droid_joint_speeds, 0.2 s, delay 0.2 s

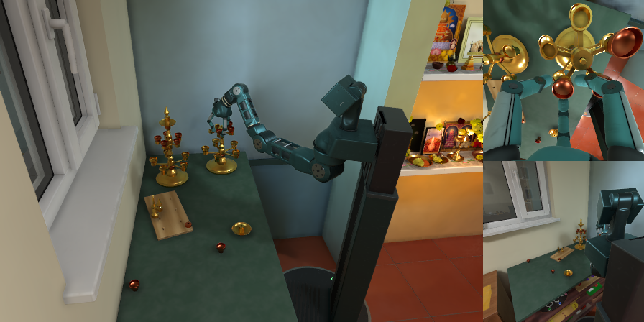R joints 37 79 65 27 -102 153, 600 -318 250, 12 -5 -99, -99 -9 -11, 44, tips 0 -30 152, 26 15 152, -26 15 152. Torso joints 440. Base. Camera 183 1200 1019, 17 -84 -51, -98 -21 3

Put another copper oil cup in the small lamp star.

[-0.01, 0.21, -0.17, 0.00, -0.03, 0.02, 0.61, 0.000, -0.020, 0.000, 0.017, 0.006, 0.000, -0.016, 0.010, 0.000, 0.000, 0.000, 0.000, 0.00]
